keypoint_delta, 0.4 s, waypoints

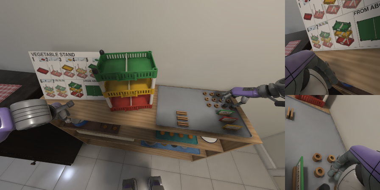R 523 474 338, 0 100 0, -73 0 68, 40, tips 15 19 124, 24 74 126, 6 74 126, -10 40 66. L -368 432 218, 0 100 0, 70 0 -72, 26, tips 15 -26 124, 23 -68 125, 6 -67 126, -10 -40 66. Base. Head -4 50. Camera 529, 0 76 64, 100 0 0

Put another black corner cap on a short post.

R500522499473500526529500474t500517500i500485500m500486500r500500499 L500500500497500503503500497t500500500i499501500r500500500 B500500500 E500500
